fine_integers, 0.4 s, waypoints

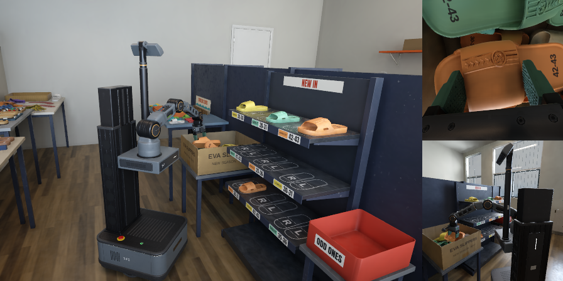R 186 614 766, 13 7 -99, 55 82 14, 78. Base. Camera 917 -1468 1375, -28 92 -27, 95 30 3
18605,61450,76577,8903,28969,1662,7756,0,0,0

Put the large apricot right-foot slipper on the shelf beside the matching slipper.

18945,61729,83940,8803,29082,1660,6812,31,0,-1
